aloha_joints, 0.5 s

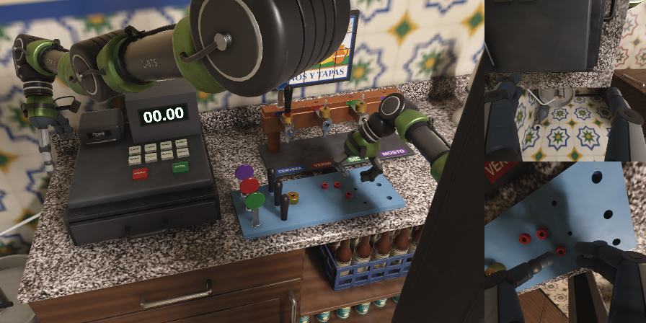R joints -1 -2 99 38 -80 112, 482 -140 973, 1 2 -100, -37 -93 -3, 26, tips 0 -22 129, 12 21 130, -12 21 131. L joints 35 63 24 -28 -116 -48, 579 627 1149, 0 0 -100, -99 12 0, 126, tips 0 75 145, 12 -74 147, -12 -74 147. Torso joints 825. Base. Camera -289 327 1687, 79 -15 -60, -21 -98 -4
[0.611, 1.102, 0.414, -0.497, -2.021, -0.834, 1.00, 0.000, 0.075, 0.145, 0.012, -0.074, 0.147, -0.012, -0.074, 0.147, -0.022, -0.030, 1.724, 0.667, -1.400, 1.959, 0.21, 0.000, -0.022, 0.129, 0.012, 0.021, 0.130, -0.012, 0.021, 0.131, 0.825, 0.000, 0.000, 0.000]

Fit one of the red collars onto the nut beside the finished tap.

[0.610, 1.103, 0.414, -0.497, -2.021, -0.834, 1.00, 0.000, 0.075, 0.145, 0.012, -0.074, 0.147, -0.012, -0.074, 0.147, -0.088, -0.071, 1.723, 0.664, -1.345, 1.960, 0.21, 0.000, -0.022, 0.129, 0.012, 0.021, 0.130, -0.012, 0.021, 0.131, 0.825, 0.000, 0.000, 0.000]
